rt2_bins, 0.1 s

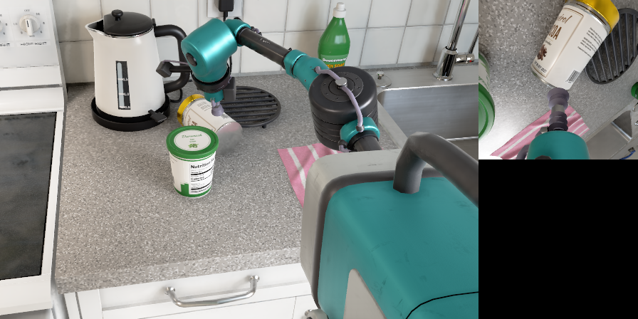R 555 -521 111, 12 -39 -91, 48 -79 39, 40. Camera 40 244 685, 41 -69 -60, -84 -54 5

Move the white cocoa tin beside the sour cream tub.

0 129 126 124 128 128 128 0
